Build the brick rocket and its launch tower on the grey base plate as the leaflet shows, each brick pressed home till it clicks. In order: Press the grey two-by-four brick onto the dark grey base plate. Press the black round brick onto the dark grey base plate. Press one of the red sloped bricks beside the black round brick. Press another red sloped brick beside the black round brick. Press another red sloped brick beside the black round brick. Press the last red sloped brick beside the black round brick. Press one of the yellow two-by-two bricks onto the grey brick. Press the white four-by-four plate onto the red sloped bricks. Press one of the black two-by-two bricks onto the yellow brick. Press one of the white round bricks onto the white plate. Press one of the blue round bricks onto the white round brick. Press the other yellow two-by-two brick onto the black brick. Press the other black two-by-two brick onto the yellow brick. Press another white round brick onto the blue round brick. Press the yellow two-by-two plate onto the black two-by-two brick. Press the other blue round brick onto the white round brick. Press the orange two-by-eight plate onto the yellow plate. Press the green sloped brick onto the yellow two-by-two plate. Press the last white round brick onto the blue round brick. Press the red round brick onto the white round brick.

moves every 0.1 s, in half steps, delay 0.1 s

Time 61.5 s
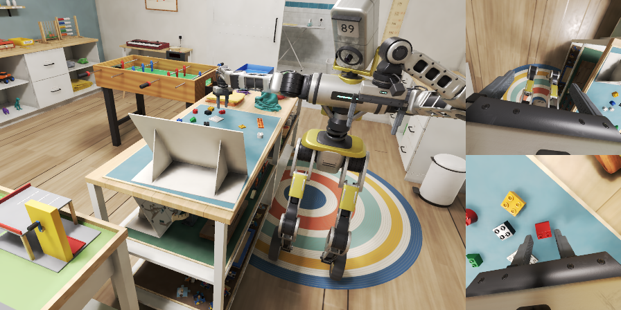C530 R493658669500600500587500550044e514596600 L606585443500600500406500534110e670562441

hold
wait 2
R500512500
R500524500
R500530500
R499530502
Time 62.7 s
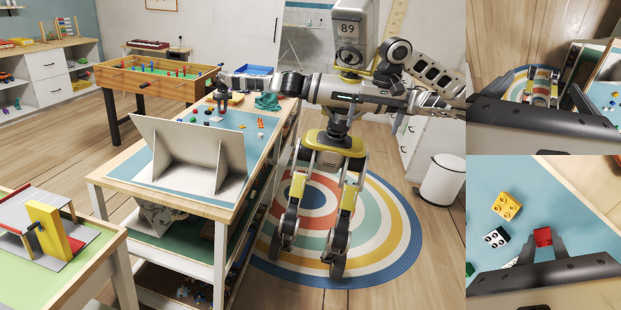C530 R493666669500600500587500550031e516599602 L606585443500600500406500534110e670562441

R500498500
R498484496500498500500
R493468490500494500500
R476462462501480498500
R461462433501462498500
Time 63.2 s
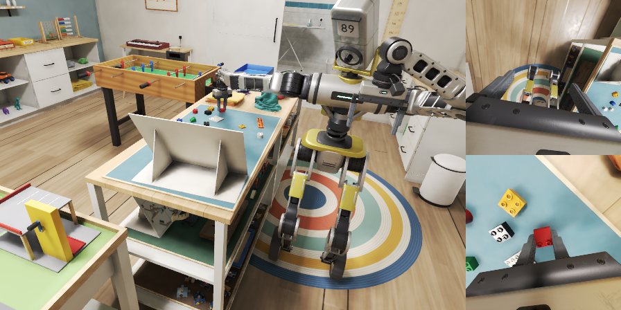C530 R492661668500600500585500553031e514597600 L606585444500600500406500534110e670562441

R446468406500442500500
R441476395498428499500
R438482393500422497500
R438488396500422497500
R440498400498428499500
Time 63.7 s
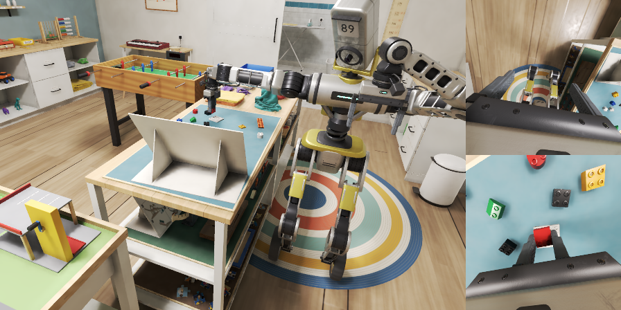C530 R477655642500600501541499591031e498584577 L606585443500600500406500534110e670562441

R446506406500438500500
R453510422500454500500
R463510437500470500500
R475506456498484499500
R483500472500492500500
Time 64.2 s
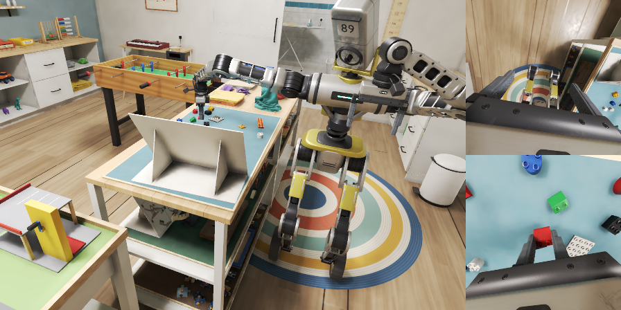C530 R465656621500600500498500600031e495572563 L606585443500600500406500534110e670562441

R490498487
hold
hold
hold
B505500500
B517500500
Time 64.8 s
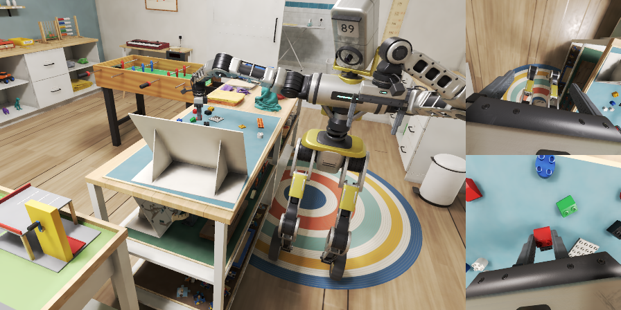C530 R463656619500600501496499600031e495571561 L606585443500600500406500534110e670562441

B531500500
R498500496500500500500 B538500501
R500500497 B535500501
B521500500
hold
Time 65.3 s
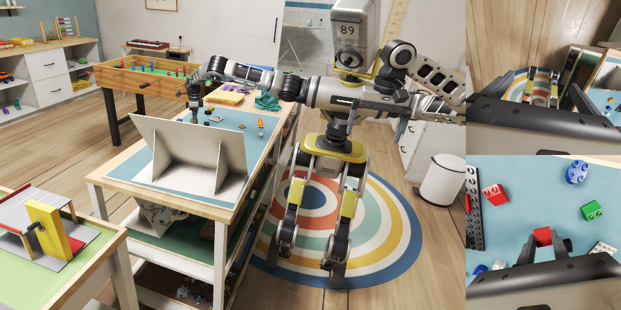C530 R458656604500600501496499600031e490571547 L601586429500600500406500534110e666562427

hold
hold
hold
hold
hold
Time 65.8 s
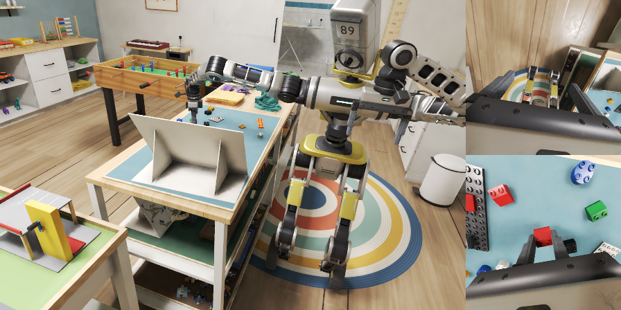C530 R458656604500600500496500600031e490571546 L600585428500600500406500534110e665562426

R492498487500498500500
R483496470500492500500
R469486449500478500500
R459478431500464500500
R450476414500448500500
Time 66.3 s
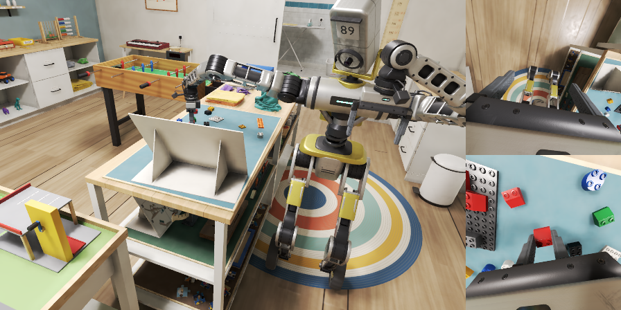C530 R454655597500600500488500599031e490568543 L600585428500600500406500534110e665562426

R444482405500436500500
R442492404500430500500
R444500405500430500500
R444504405498432499500
R444506405498436499500
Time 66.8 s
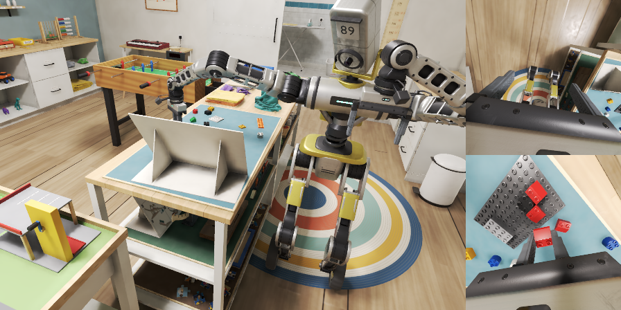C530 R440651573500600501436499577031e491564533 L600585428500600500406500534110e665562426

R451512415500450500500
R461518433499464502500
R476528462499478502500
R490538487499490502500
R499534502
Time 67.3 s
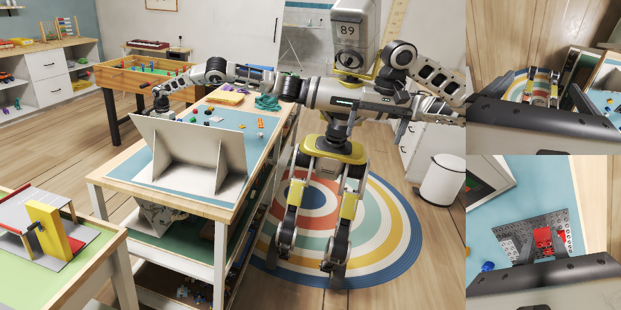C530 R429656554500600500410500544031e489570529 L600585428500600500406500534110e665562426

R502524504
R502512501500500500500
hold
hold
hold
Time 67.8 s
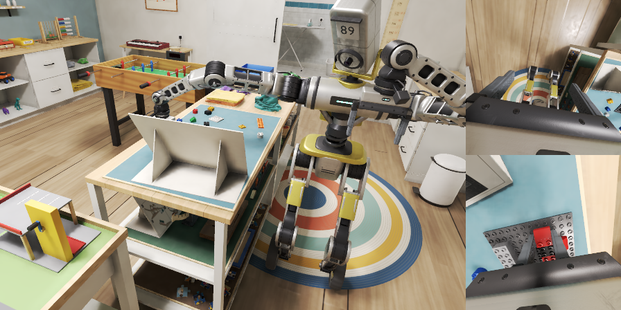C530 R429661554500600500410500543031e489573531 L600585428500600500406500534110e665562426

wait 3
R500504503500498500500
R502506504
R502506504
R502506501
R500506500
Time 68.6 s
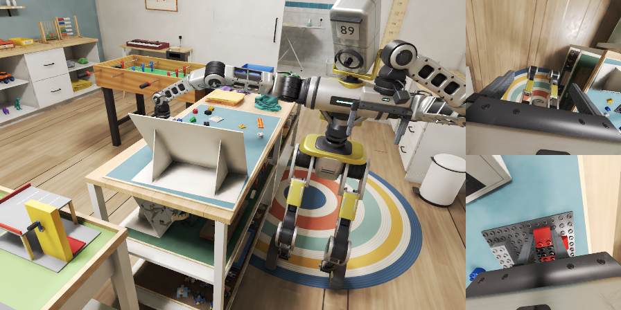C530 R429662555500600500409500542031e489574531 L600585428500600500406500534110e665562426

R499508502
R499514502
R500520500
R500520500
hold
